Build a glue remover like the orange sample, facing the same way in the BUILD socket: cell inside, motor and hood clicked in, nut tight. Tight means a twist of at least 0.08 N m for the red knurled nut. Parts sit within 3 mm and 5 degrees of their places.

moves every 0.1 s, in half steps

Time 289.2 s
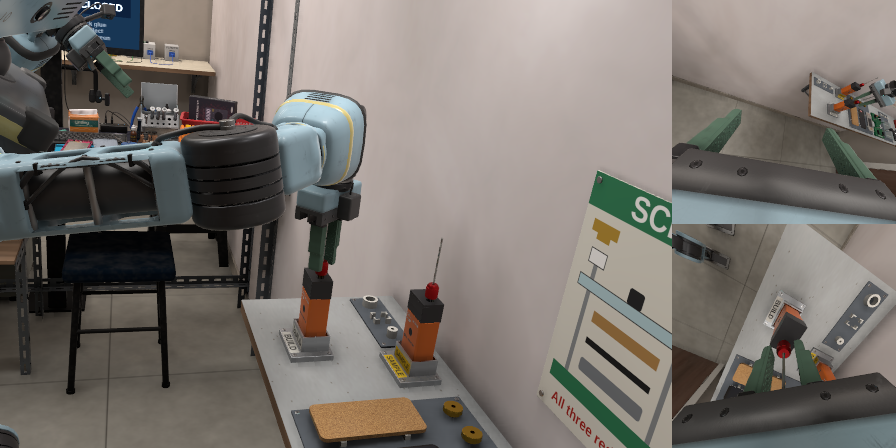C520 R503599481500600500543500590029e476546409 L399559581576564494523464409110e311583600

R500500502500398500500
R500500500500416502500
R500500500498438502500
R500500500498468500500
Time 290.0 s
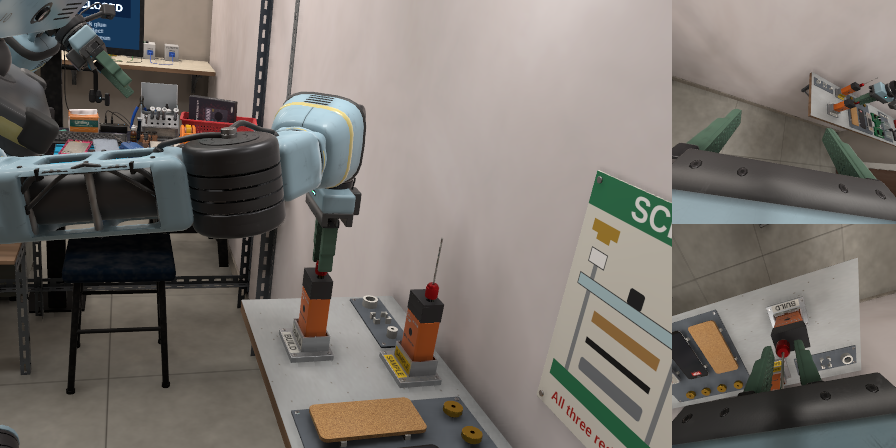C520 R503599481500600500476500597029e477548409 L399559581576564494523464409110e311583600

hold
hold
hold
hold
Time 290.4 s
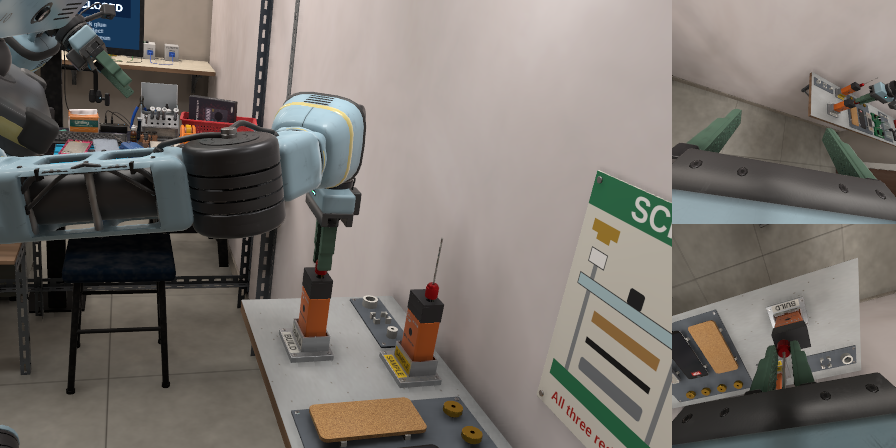C520 R503599481500600500476500597019e477548409 L399559581576564494523464409110e311583600

R500500500500500500492
hold
hold
R500500500500548500500e498490502
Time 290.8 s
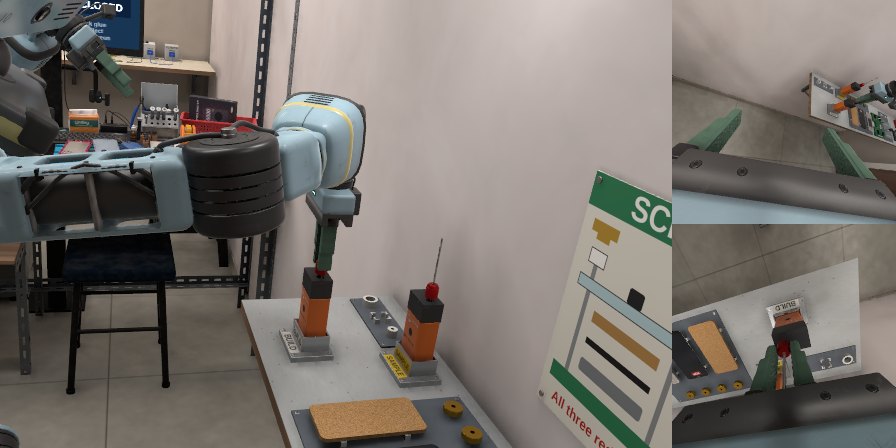C520 R503599481500600500476500597019e477548409 L399559581576564494523464409110e311583600

R500500500500594498500
R500500500500608498500
R500500500502608498500
R500500500502608498500e496484498
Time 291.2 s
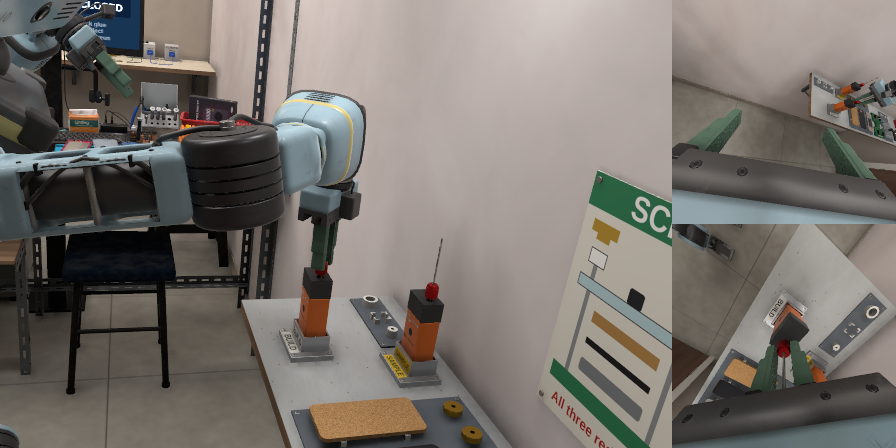C520 R503599481500600500550500587019e476546409 L399559581576564494523464409110e311583600

R502500500502608498500
R500500502500610498500
R500500502500610498500
R500500500502610496500
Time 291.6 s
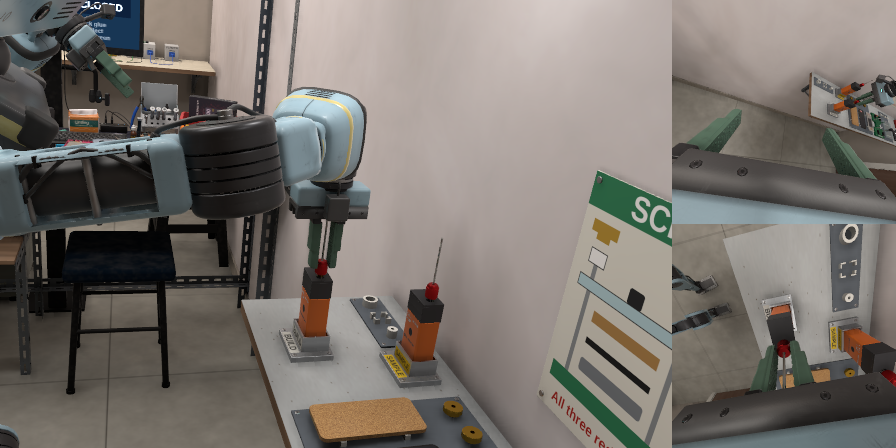C520 R503599481499600499598501521019e476544410 L399559581576564494523464409110e311583600

R502500500502608496500e496486498
R502500500502608498500
R500500500500610498500
R500500500500610498500e494482502
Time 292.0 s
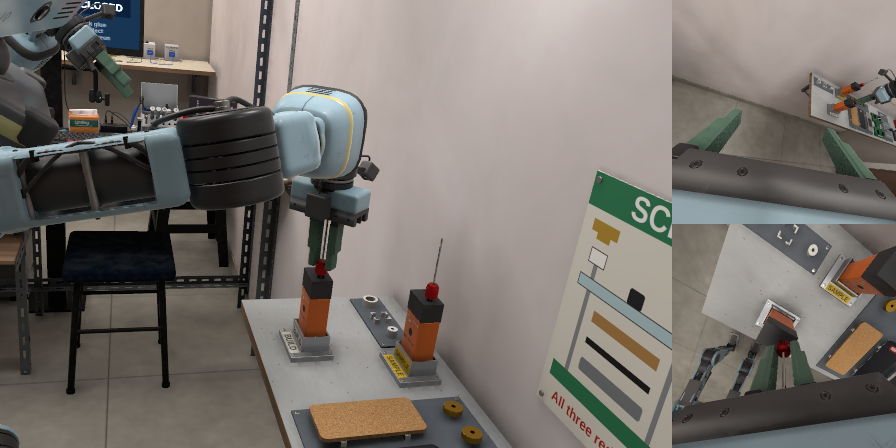C520 R503599481499600500581501442019e475541410 L399559581576564494523464409110e311583600

R500500500500608498500
R500500498500608496500
R500500498500610496500
R500500498500610498500e494482504
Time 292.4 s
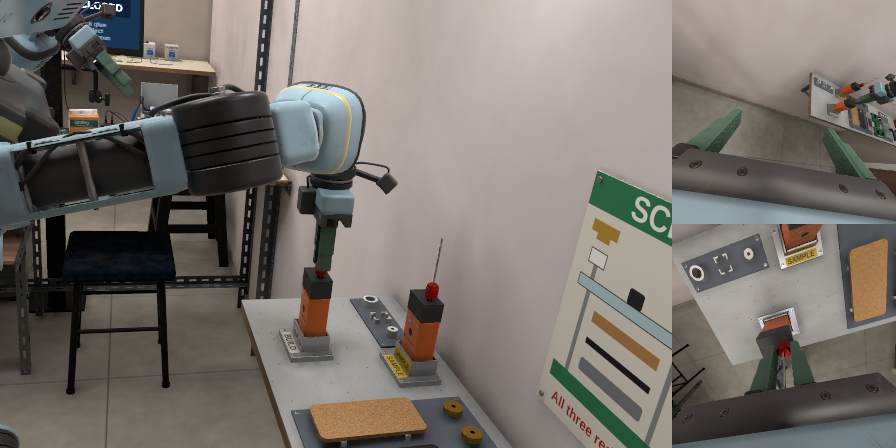C520 R503599481500600500522500402019e474538410 L399559581576564494523464409110e311583600

R502500500500610498500
R502500500500608498500
R500500500502608498500
R500500500502610498500e492478506
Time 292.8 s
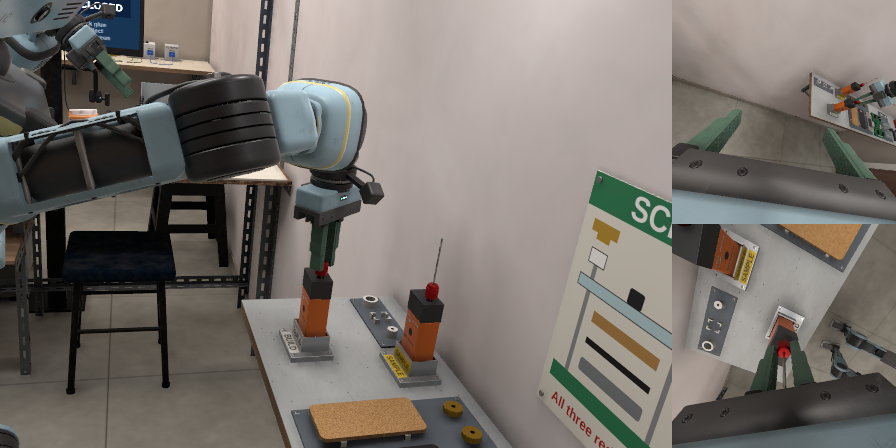C520 R503599481500600500443500418019e473535411 L399559581576564494523464409110e311583600

R500500500500606498500
R502500500500588498500
R502500500500566498500
R500500500500536498500
